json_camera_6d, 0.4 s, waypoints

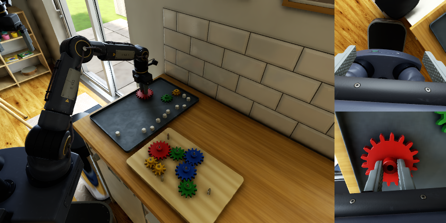R -128 -114 1128, 2 74 67, 71 46 -53, 23. L -593 -248 795, 2 74 67, 100 -2 -1, 110. Base. Camera 1627, -2 -74 -67
{"right": {"position": [-0.128, -0.114, 1.128], "rotation": [0.704, -0.486, 0.518, 0.710, 0.462, -0.531], "gripper": 0.023}, "left": {"position": [-0.593, -0.248, 0.795], "rotation": [-0.006, -0.672, 0.741, 1.000, -0.016, -0.007], "gripper": 0.110}, "base": [0.000, 0.000, 0.000]}

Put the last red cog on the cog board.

{"right": {"position": [-0.120, -0.136, 1.085], "rotation": [0.704, -0.487, 0.516, 0.710, 0.462, -0.532], "gripper": 0.000}, "left": {"position": [-0.593, -0.248, 0.795], "rotation": [-0.006, -0.673, 0.740, 1.000, -0.017, -0.008], "gripper": 0.110}, "base": [0.000, 0.000, 0.001]}
